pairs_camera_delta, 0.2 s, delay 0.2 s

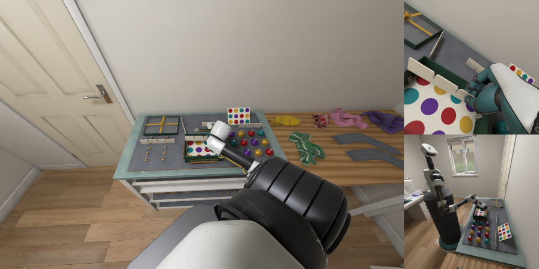R 38 11 798, -11 58 81, -6 -81 58, 0, tips 15 40 124, 24 52 125, 7 52 125, -10 43 56, -22 42 51. Base. Head -42 49. Camera 717, 0 -66 -75

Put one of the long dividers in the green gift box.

position x=-3 y=+5 z=+6 rotation rx=+0.1 ry=+2.9 rz=-2.6 grip=+1 thumb thumb_x=+1 thumb_y=+19 thumb_z=-8 index index_x=-2 index_y=-8 index_z=-3 middle middle_x=-1 middle_y=-9 middle_z=-4 ring ring_x=+0 ring_y=+0 ring_z=+0 little little_x=+0 little_y=+0 little_z=+0 | base forward=+0 left=+0 turn_left=+0.0
